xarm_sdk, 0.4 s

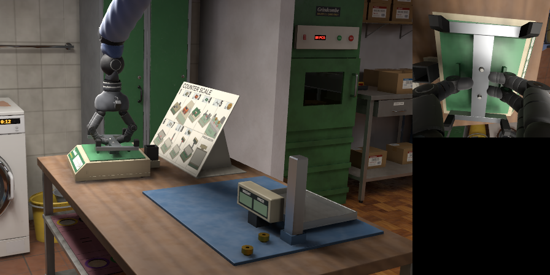R 702 157 91, -1 1 -100, -98 20 1, 26, tips 0 -27 159, 15 22 159, -15 22 160. Base. Camera 44 -1461 493, 53 82 -21, 85 -53 3
arm.set_servo_cartesian([702.3, 156.9, 91.5, 179.3, 0.3, -101.6])
arm.set_gripper_position(145)
arm.move_thumb(0.0, -26.5, 158.7)
arm.move_index(15.2, 22.2, 159.3)
arm.move_middle(-15.2, 21.9, 159.6)
base.move(0.0, 0.0, 0.0)

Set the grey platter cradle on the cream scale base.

arm.set_servo_cartesian([702.2, 156.6, 81.5, 179.3, 0.4, -101.5])
arm.set_gripper_position(63)
arm.move_thumb(0.0, -13.2, 152.9)
arm.move_index(15.2, 10.4, 153.7)
arm.move_middle(-15.2, 10.2, 154.0)
